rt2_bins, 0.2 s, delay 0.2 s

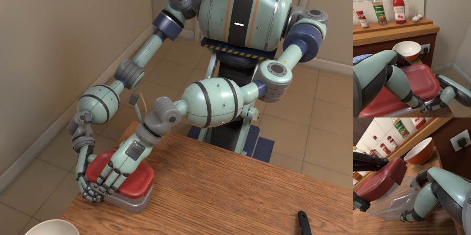R 745 -174 24, 8 94 -33, 99 -10 -5, 70, tips 17 6 124, 25 91 125, 7 91 125, -10 43 56. L 744 -152 109, 2 -51 -86, -100 1 -3, 93, tips 15 5 125, 21 -103 124, 3 -102 126, -13 -102 121. Camera 1111 190 778, -65 -28 -71, -40 92 0

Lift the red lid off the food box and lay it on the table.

0 128 128 129 128 128 128 61 128 127 128 128 128 128 128 129 127 128 128 128 116 152 128 127 126 128 49 127 129 129 128 128 128 129 128 128 128 129 128
